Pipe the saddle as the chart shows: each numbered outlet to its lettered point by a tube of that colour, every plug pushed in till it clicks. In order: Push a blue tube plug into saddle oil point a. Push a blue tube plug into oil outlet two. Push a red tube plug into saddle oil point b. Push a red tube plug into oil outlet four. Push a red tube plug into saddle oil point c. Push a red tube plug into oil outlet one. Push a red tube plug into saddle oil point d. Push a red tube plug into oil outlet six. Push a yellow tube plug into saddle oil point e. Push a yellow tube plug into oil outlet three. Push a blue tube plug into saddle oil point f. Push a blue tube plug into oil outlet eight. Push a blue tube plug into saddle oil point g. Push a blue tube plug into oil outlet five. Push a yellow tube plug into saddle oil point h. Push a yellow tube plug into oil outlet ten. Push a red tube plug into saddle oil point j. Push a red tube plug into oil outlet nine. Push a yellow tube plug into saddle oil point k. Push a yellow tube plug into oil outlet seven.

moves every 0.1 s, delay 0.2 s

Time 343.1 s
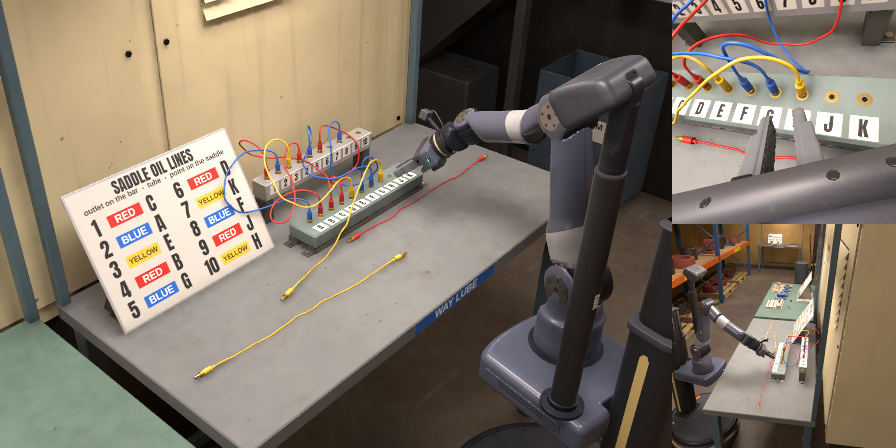C533 R545747689432569523533501594019e622670609

R507501442487512472500
R504503441486514473500
R497505440484516476500
R489505441484517478500
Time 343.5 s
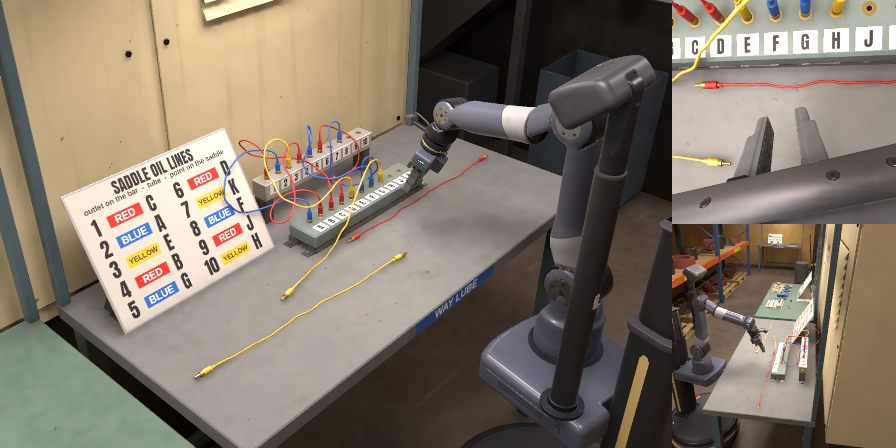C533 R549746665468593517547500588024e625667598

R480505445483518480500
R471505448483520483500
R462505453483521485500
R454505459482523487500
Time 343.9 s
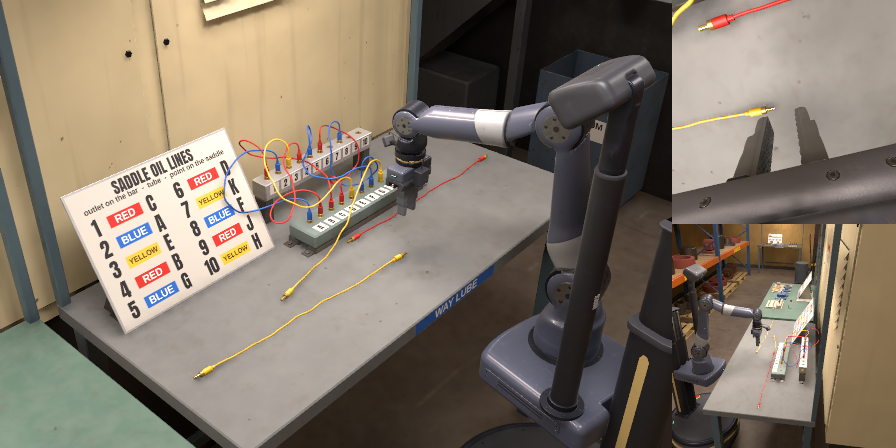C533 R545748640502600498568500573024e614669599

R449505466482525490500
R446504472483526493500
R444505476484527495500
R443507478485529497500
